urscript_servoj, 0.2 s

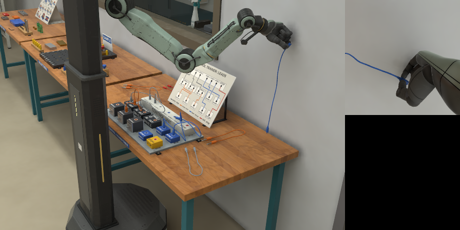R joints 48 48 88 31 -77 -90, 680 -523 501, 47 -69 -55, 84 54 4, 0, tips 22 43 128, 25 67 131, 8 54 76, -14 52 67. Torso joints 696. Base. Camera -783 -1843 1078, 48 76 -44, 85 -53 1
servoj([0.8417, 0.8402, 1.5425, 0.5496, -1.3504, -1.5639])
rq_move(255)
set_thumb([0.022, 0.043, 0.128])
set_index([0.025, 0.067, 0.131])
set_middle([0.008, 0.054, 0.076])
set_ring([-0.014, 0.052, 0.067])
set_torso([0.696])
set_base([0.000, 0.000, 0.0000])

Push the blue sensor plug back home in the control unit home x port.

rq_move(254)
set_thumb([0.024, 0.053, 0.123])
set_index([0.027, 0.058, 0.125])
set_ring([-0.013, 0.051, 0.067])
set_base([0.000, 0.000, -0.0004])
